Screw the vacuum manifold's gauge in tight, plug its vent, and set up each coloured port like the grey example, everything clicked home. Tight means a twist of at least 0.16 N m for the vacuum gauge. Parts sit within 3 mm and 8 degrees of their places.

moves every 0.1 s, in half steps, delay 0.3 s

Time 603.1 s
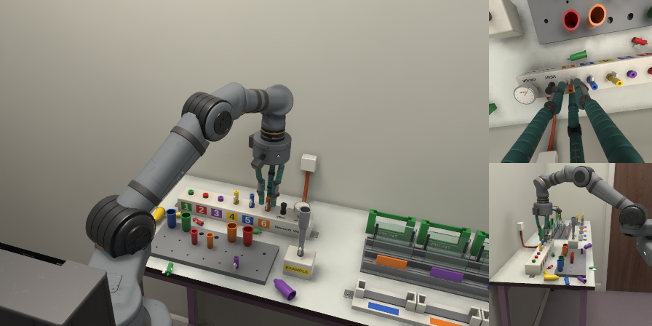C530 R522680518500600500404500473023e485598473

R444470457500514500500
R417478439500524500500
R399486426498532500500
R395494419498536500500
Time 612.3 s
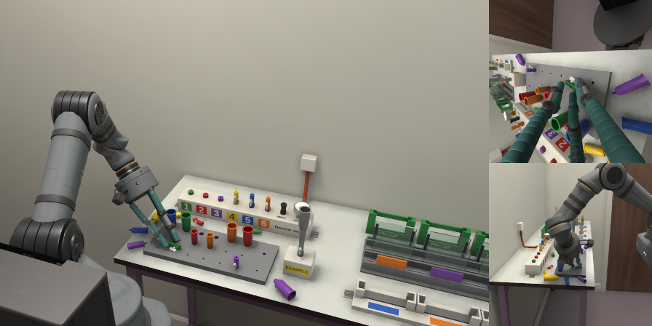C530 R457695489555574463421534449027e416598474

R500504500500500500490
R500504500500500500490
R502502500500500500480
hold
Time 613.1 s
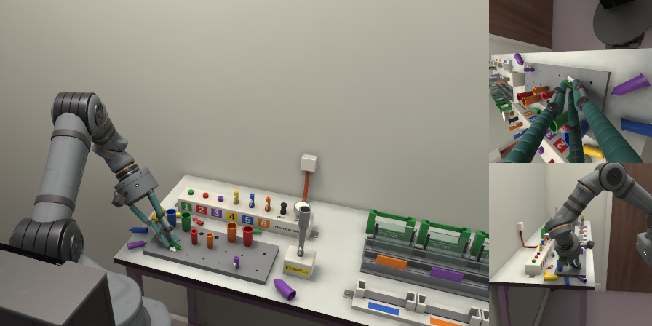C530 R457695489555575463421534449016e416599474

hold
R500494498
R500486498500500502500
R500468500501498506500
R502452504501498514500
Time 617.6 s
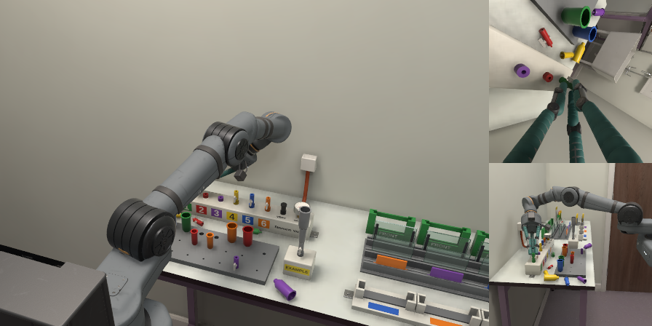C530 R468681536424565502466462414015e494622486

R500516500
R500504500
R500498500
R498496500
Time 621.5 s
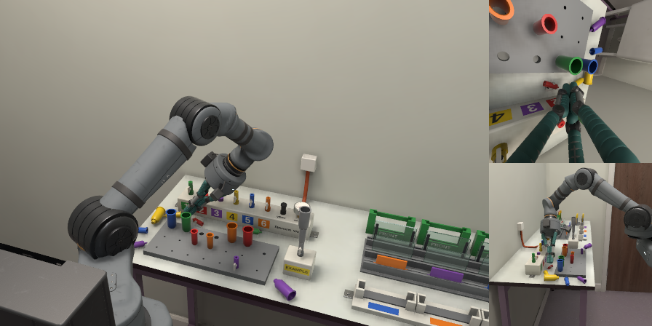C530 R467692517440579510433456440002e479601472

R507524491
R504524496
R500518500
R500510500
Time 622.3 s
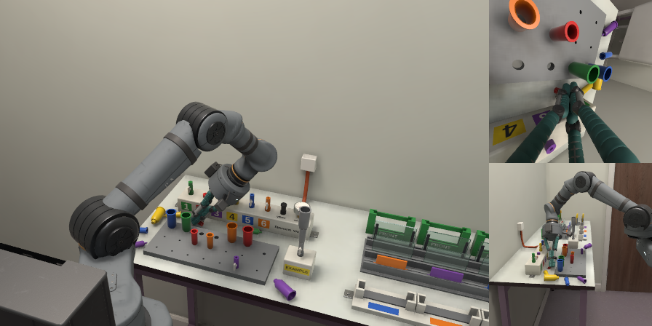C530 R469698514439579510433456440002e482604473

R511498511
R504494506
R500482500
R498470500
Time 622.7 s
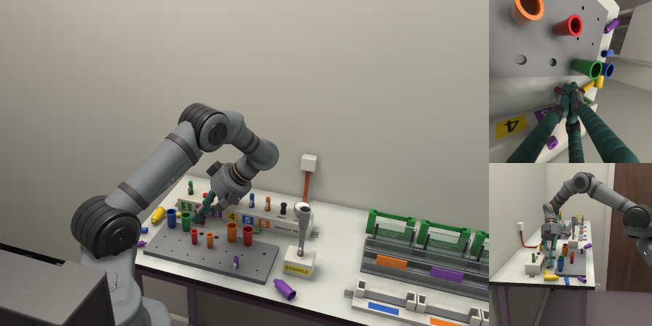C530 R471698516439579510433456440002e483606474

R500460500
R500458500
R500472498
hold
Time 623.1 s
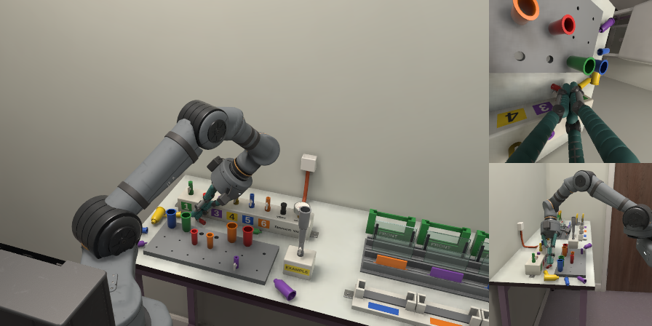C530 R471692517440579510433457440002e482602472

R500500500
hold
R500498500
R500488500496506500500e494500497
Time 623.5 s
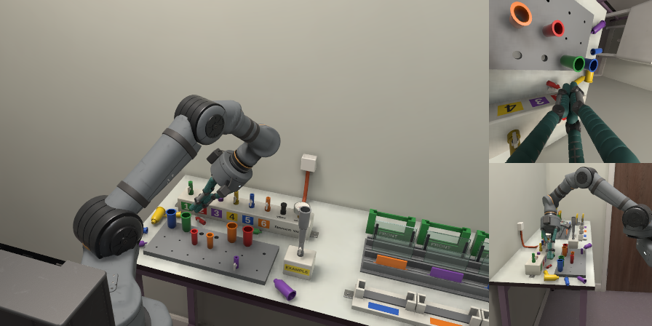C530 R471689516439579510433456440002e481600472

R500476500490516503500
R500468500476540504500
R502466498461566509500
R504468496453578512500
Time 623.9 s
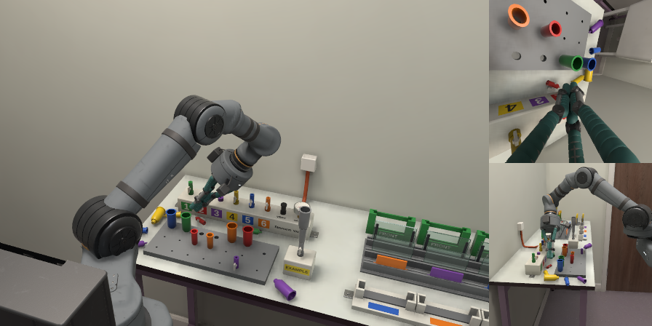C530 R471686517440579511430454445002e480599471

R506470496449584514500
R506472498449586516500
R506474498451584518500
R510478495454584520500
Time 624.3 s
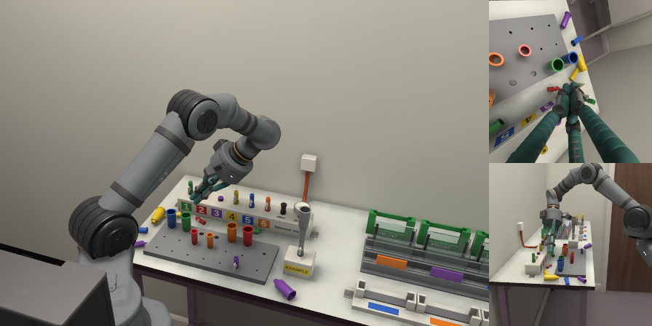C530 R472679516442579518420440505002e477594466

R515482493452586524524
R519488490452586526500e496498478
R521496490454584526500e500500482
R517504493454582528500e505498486
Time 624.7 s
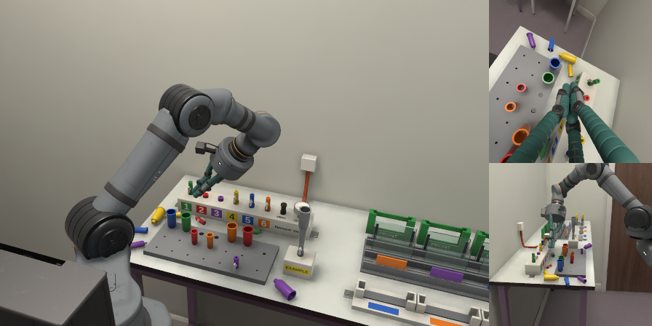C530 R474674515444579526454444569004e475590461

R517512493456584530500e507498485
R515520493457584534500e507504485
R511522493457582534500e503508488
R508526495457582536500
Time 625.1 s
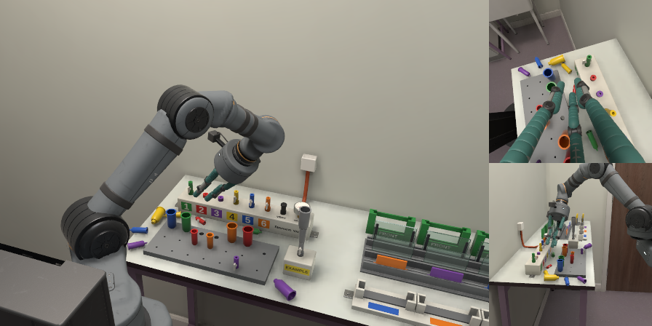C530 R478675513447578534517470594026e476589457

R506530498459582538500
R506536498461578539500
R504538498465570535500
R504540498476546522500
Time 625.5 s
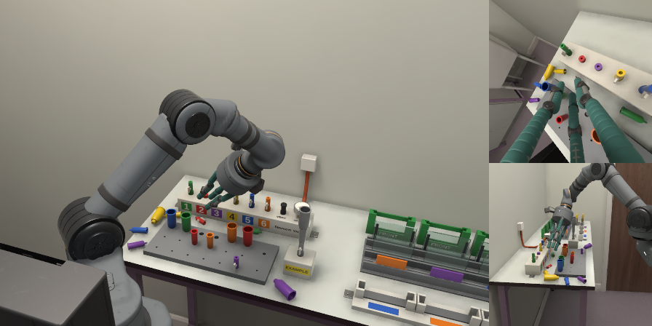C530 R480681512449576542572510569026e477591454

R502536500491518509500
R502524500
hold
hold
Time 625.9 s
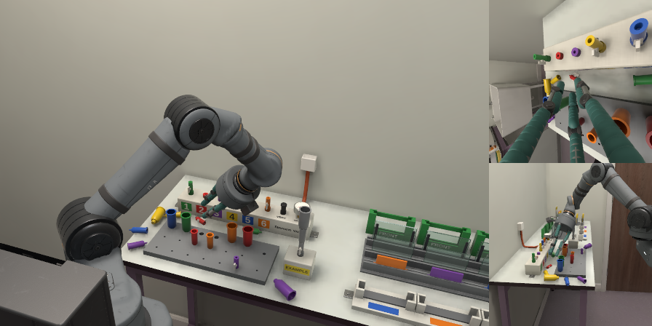C530 R481689512451574546587534537026e479594455

hold
R493504507
R485510513
R477518518
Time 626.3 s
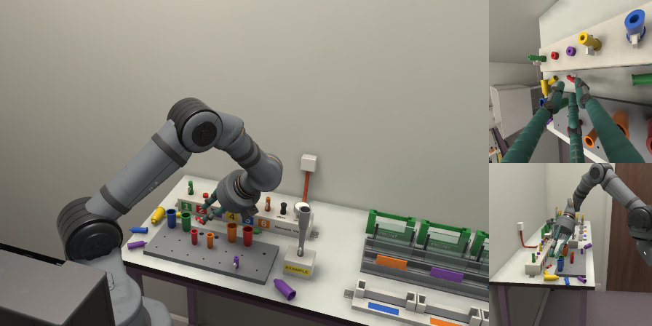C530 R481690512451574546587534537026e480595455

R480526520
R487530513
R496530504
R500522500
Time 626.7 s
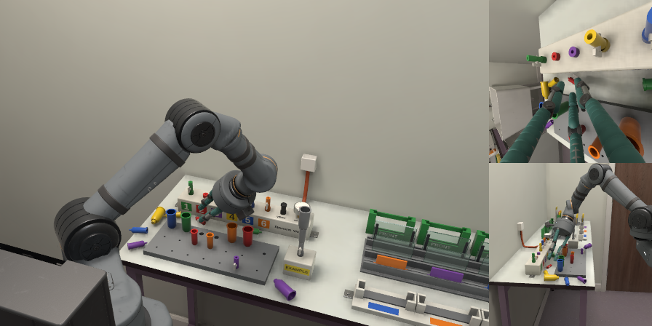C530 R477694515451574546586534537026e478597457

R500514500
R500506500
hold
R500502500500500500474
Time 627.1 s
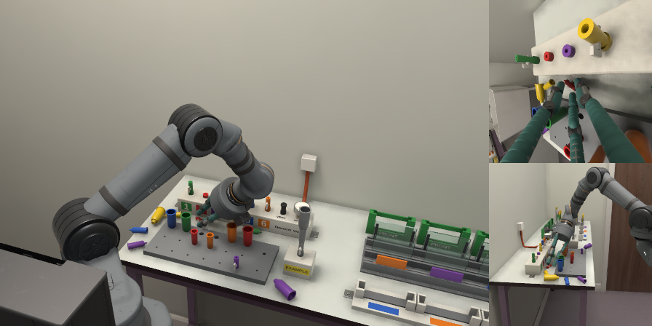C530 R476699516451574546587534537026e480600459

R500504500
hold
hold
hold
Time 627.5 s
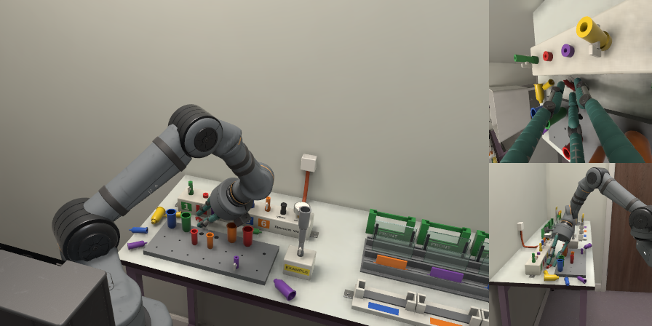C530 R477699516451574546587534537020e480600459

hold
hold
hold
R500494500
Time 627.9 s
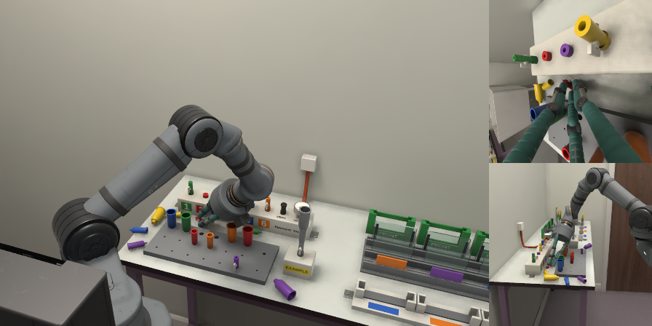C530 R476699516451574546587534537015e480600459

R500486500
R500466500500496498500
R500450500505488494500
R500442502521460482500
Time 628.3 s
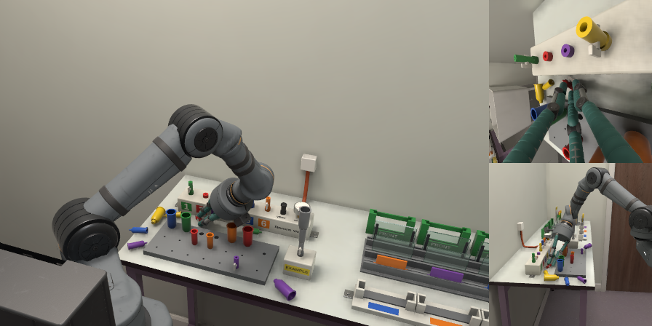C530 R477698516451574546587534537015e479599458

R500442502536430469500
R502448504543414464500
R502454504545410464500
R502458504549410468500e511502513
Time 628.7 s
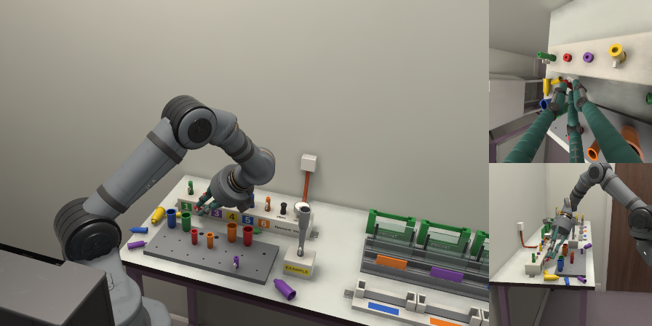C530 R477686516449575542575515564015e477594458

R502460504552412470500e511508513
R501464506552412474500e515504517
R501466508554412475500e520502518
R503466508556412477500
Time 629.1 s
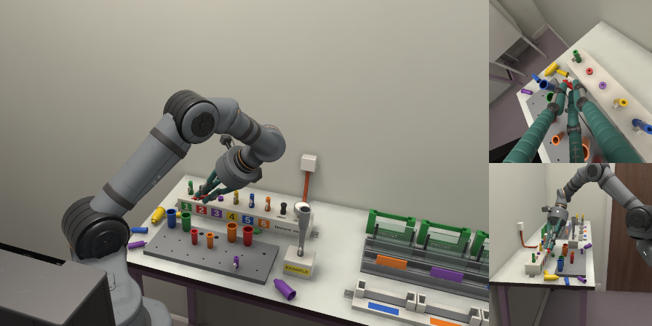C530 R477676517443575533518473594015e478593460

R503466508557412481500
R501466510557414483500
R503468514561414485500
R504470520563414489500
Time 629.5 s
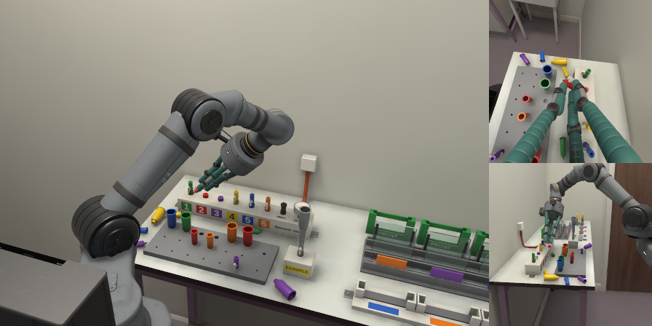C530 R477669518437574523455441567015e482593464

R506474526563414491500
R509484533566416492500
R507498540566418496500
R507516540570418498500
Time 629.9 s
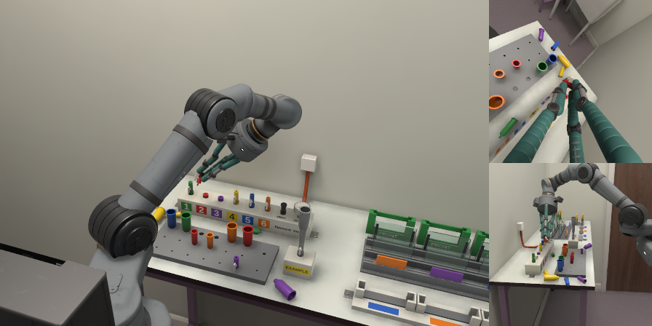C530 R478662522432572513427432495015e490596470

R507534538566424500500
R504554528550444502500
R502564518530468503500
R499550510514488501500
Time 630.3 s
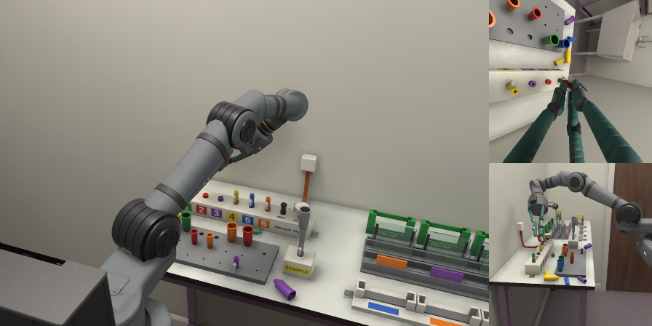C530 R480665530427568504451452427015e500610478

R499526506506498499500
R500510502
hold
hold
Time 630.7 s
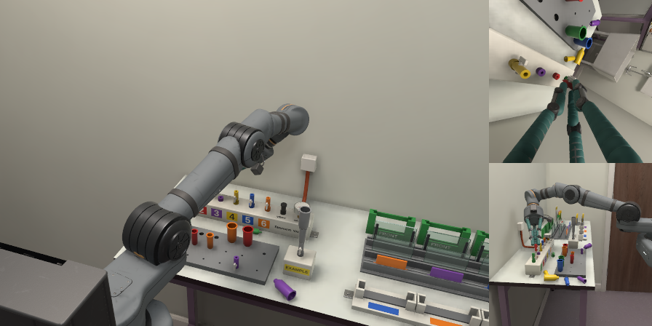C530 R480675532425567503463463415015e503619481

hold
R500506500500498500500
R500514500
R500518500500498500500
R500516500
